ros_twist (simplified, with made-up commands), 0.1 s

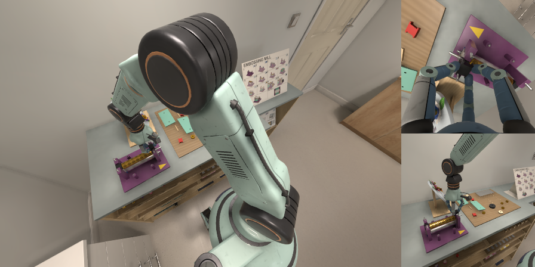R 428 248 124, -1 1 -100, -8 100 1, 20, tips 0 -26 147, 12 9 147, -12 9 147. Base. Camera 33 176 691, 50 -27 -82, -47 -88 0

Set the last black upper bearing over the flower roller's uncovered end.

twist: {linear: {x: 0.002, y: -0.006, z: -0.026}, angular: {x: 0.04, y: -0.02, z: 0.05}}
gripper: {position: 0.006}
thumb: {thumb_x: 0.000, thumb_y: 0.000, thumb_z: 0.000}
index: {index_x: 0.000, index_y: 0.000, index_z: 0.000}
middle: {middle_x: 0.000, middle_y: 0.000, middle_z: 0.000}
cmd_vel: {linear: {x: 0.000, y: 0.000}, angular: {z: 0.00}}
